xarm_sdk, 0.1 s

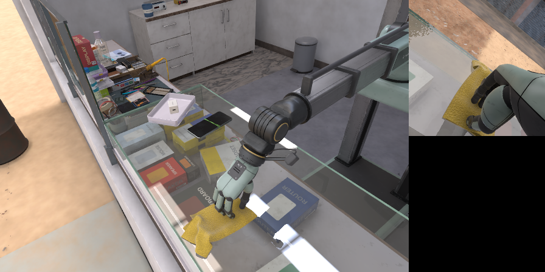R 925 92 16, 1 0 -100, 100 3 1, 23, tips 15 28 124, 21 65 126, 4 66 125, -13 66 122. Camera 1183 425 591, -39 -68 -62, -83 55 -9
arm.set_servo_cartesian([925.0, 92.1, 16.2, 179.2, 0.1, 91.8])
arm.set_gripper_position(199)
arm.move_thumb(14.9, 27.9, 124.3)
arm.move_index(21.0, 65.3, 125.7)
arm.move_middle(3.9, 65.6, 125.1)
arm.move_ring(-12.7, 65.9, 121.8)

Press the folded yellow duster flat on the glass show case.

arm.set_servo_cartesian([990.6, 92.9, 12.9, 178.8, 0.1, 91.8])
arm.set_gripper_position(195)
arm.move_thumb(15.8, 28.0, 123.6)
arm.move_middle(3.9, 65.7, 125.1)
arm.move_ring(-12.8, 65.5, 121.8)
